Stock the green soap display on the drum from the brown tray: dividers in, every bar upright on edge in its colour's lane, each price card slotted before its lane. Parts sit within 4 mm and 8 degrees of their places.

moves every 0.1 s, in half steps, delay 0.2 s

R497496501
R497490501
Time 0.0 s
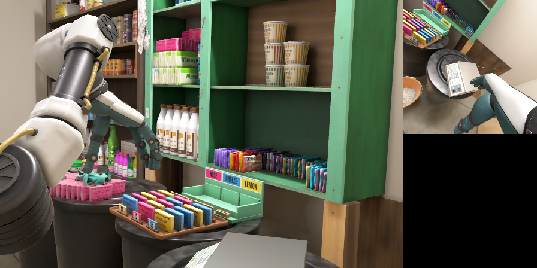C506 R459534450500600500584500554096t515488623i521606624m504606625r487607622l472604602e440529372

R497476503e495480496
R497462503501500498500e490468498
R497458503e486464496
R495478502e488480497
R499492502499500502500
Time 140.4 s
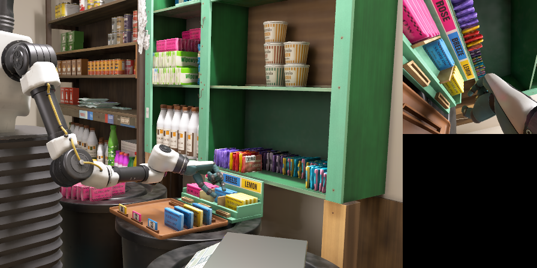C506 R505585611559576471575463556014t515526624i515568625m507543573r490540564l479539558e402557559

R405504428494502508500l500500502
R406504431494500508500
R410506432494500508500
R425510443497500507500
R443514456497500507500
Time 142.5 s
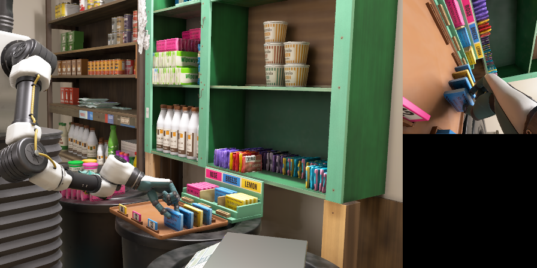C506 R475596588550579466578474557006t515533625i515563626m507543574r490540566l478539560e383547529

Rt501512496i502484495m500500497r500500497l501500497
R499496502t501513496m500500497
R499484502t501515495i502485495m500500497r500500497l500500497
R499466502m500500497r500500497
R500436504m500500497l501501498
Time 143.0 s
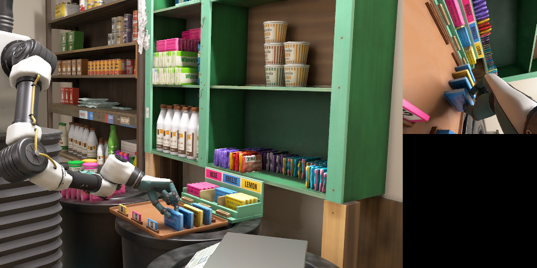C506 R475595588550579466578475557005t515533624i515561625m507544571r490540563l479539557e384546529

R503416512499500497500m500500497r500500497l501501498
R514418531
R528438550502500496500m500500497r499500497l500500498
R543464575504500495500
R552486592506500492500m500500497r500501498l500501498
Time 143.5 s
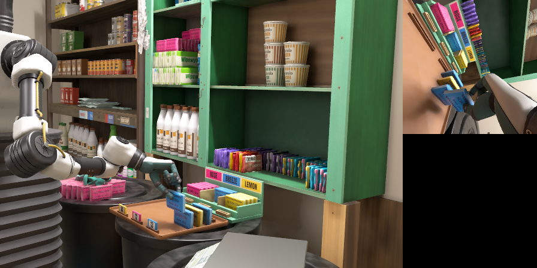C506 R478579593552579467578473557004t515533624i515561625m507544567r490540559l479540553e391544528

R557496601504500491500
R559496606504500491500
R559496606506500492500m500501499r499501499l499501499
R558498604506500492500
R557498601506498492500
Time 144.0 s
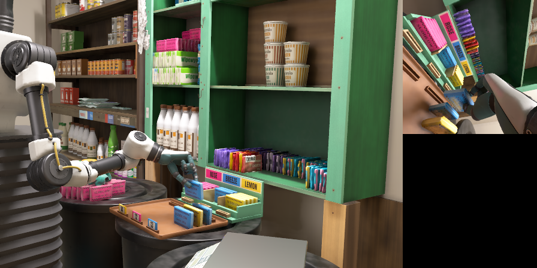C506 R493577618556577470576466555005t515533624i515561625m507544564r490541557l479541551e392561563

R557498601506498492500
R551500594506500492500
R546502583505500494500
R531506556504500495500
R520506533
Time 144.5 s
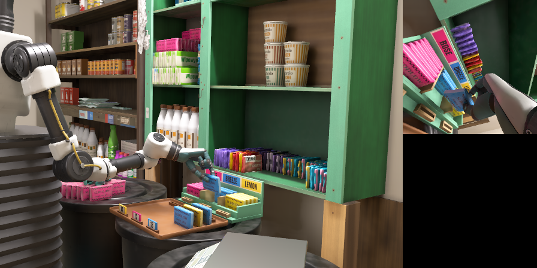C506 R507578643561574473574459554005t515533624i515561625m507545563r490542556l478542551e400560590

R507506514
R500500504501498498500
hold
hold
R498494499
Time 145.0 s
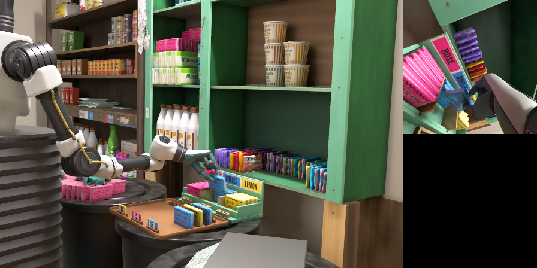C506 R510580647562574474573458554005t515533624i515561625m507545563r490542556l478542551e403558594

R498496499501500498500
R496500498504500495500
R496508498
R498514499
R502522501
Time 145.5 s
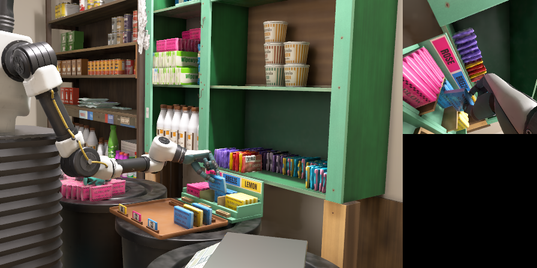C506 R510581647563573475572455553005t515533624i515561625m507545563r490542556l478542551e402559593

R503534503
R503542503
R503542503
R503532503t501507498i501493498r500501500
R501520503t499500500i500499500r500500499
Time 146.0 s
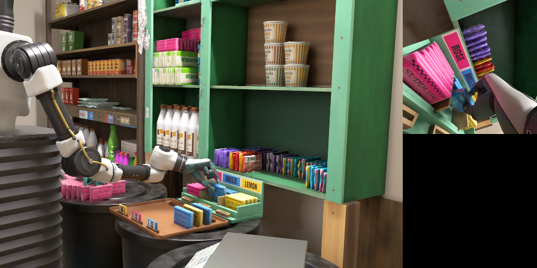C506 R511590648564573475572455553005t515533624i515561625m507545563r490542556l478542551e404558594

R499508502t500498500i500502500r500499500
R498502499t500497500i500504500r500499500
R498492499
R496486498r500501500
R498480499i499502500
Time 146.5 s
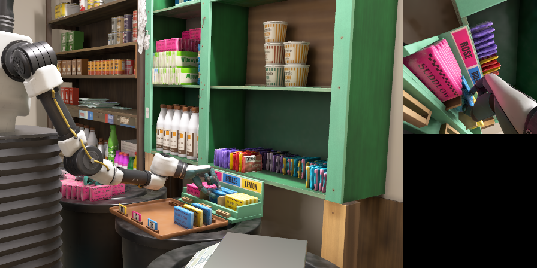C506 R512594648564573475572455553010t515529624i515564626m507545563r490541556l478542551e404558595

R500474500
R498466499t500498500i500503500m500498503r500499502l501499503
R491456496i500502500m500497505r500498506
R483464484t500498500m499499507r500499505l501498506
R477476468499500502500m499500506l500499503
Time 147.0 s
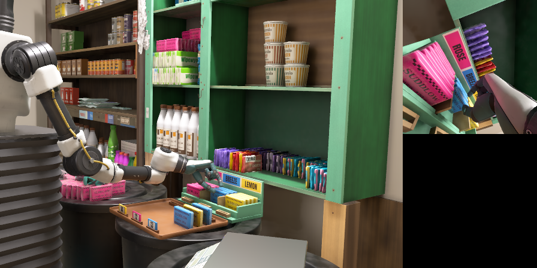C506 R511587648564573476572455553012t515528624i515567626m507543566r490541558l478541553e403558594

R470492445499500506500r500500502l501498503
R461496423498498510500m500501504r500500502l501499503
R453500406499498513500m500500502r500500502
R448502399499498513500m500501502r500500502
R447502396499498513500r500500502l500500501
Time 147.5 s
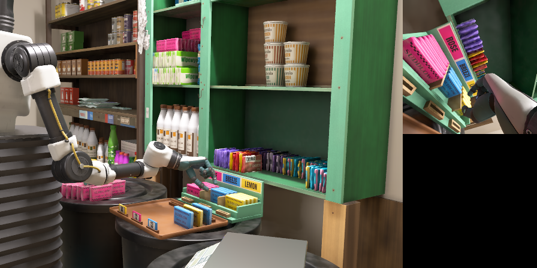C506 R503585633559577476574460554014t515527624i515568626m506543573r490540563l479539558e397562578

R446502393497498512500r500500502
R447502394497498512500
R447502396499498513500
R450504407499498513500
R457508421498498510500
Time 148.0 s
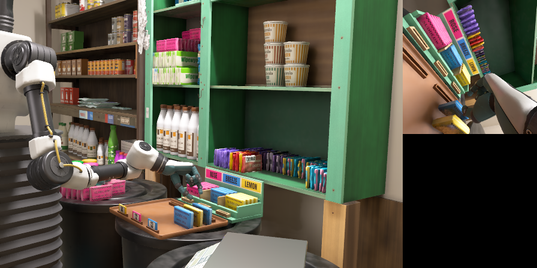C506 R490587606551583476577469556014t515527624i515568626m506544574r490540566l479539559e393554544

R469514444497500507500
R482514467498500504500
R492510488499500502500
R497504497
hold
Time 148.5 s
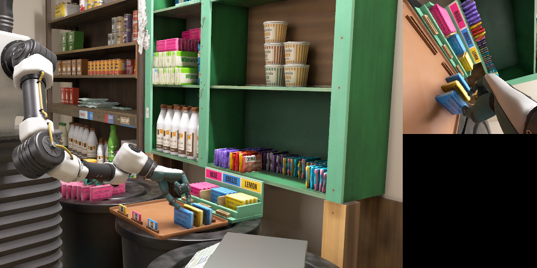C506 R483590593547585476578474557014t515527624i515568626m506544574r490540566l479539559e394542527

hold
R500502500
R499508502
R499516502
R499520502t500505500i500494500
R497520501
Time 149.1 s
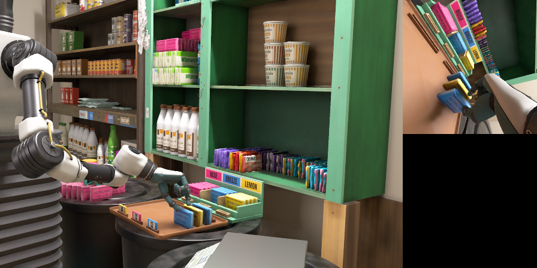C506 R483592593547585476578474557014t515527624i515568626m506544574r490540566l479539559e393544528

R497514501t500505500i501494500
Rt500504500i500499500
Rt500499500i500498500
Rt501504499i501492498
Rt501509497i502486496m500500497r500500497l501501498
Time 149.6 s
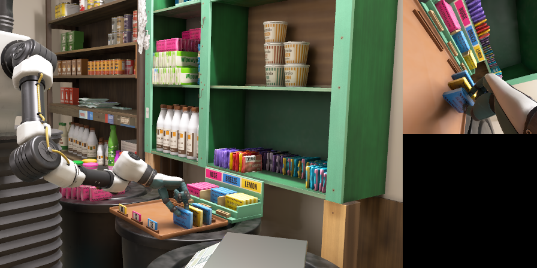C506 R483596593547585476578474557007t515532625i515564626m506544574r490540566l479539559e391546530

Rt502514496i503485495
Ri502486495m500500497r500500497l501500497
R499484502t501515495i502486495m500500497r500500497l500500498
R499466502m500500497l500500498
R502436505500500500500m500500497r500500497l500500498
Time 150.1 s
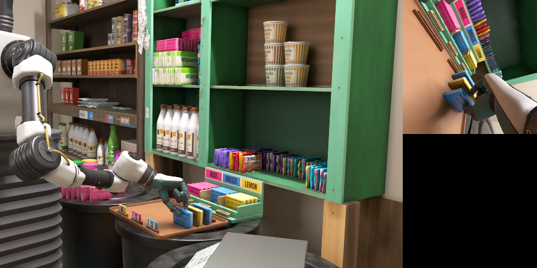C506 R483596593547585476578474557005t515532624i516560625m506544571r490540563l479539557e392545530

R503416512
R512418532503500499500m500500497r500501497l500501498
R522436552504500495500
R534464575503502493500m500500497r500501498l500501498
R542484594504502491500
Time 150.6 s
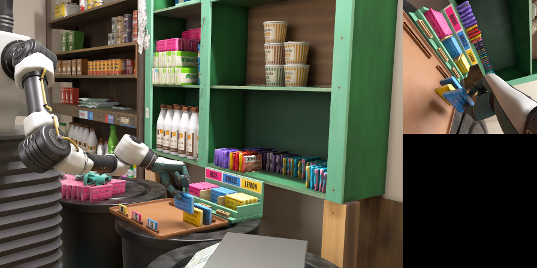C506 R485580597547585477578473557005t515532624i516560625m506544566r490541559l479540554e400541528

R545496609506500492500m500501498r500501498l500501498
R548498610507500490500
R548498610507500490500
R546498607507500490500
R543500599507500490500
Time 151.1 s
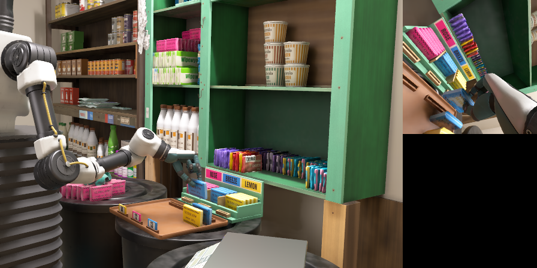C506 R496577621552583480576465555005t515532624i516560625m507545563r490542556l478541551e397560565

R536502585506500492500
R525506560505498494500
R516506538
R506504516
hold
